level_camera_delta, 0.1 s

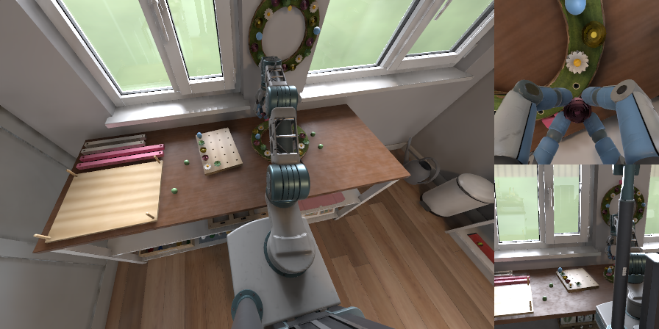R 96 609 768, 0 100 0, -46 0 89, 27, tips 0 -21 156, 22 0 157, 0 25 157, -24 0 157. Base. Camera 1490, 0 82 57, 100 0 0

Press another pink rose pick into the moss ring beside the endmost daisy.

R501523499500500500485t500515492i475500487m499475487r521500489 B500500500
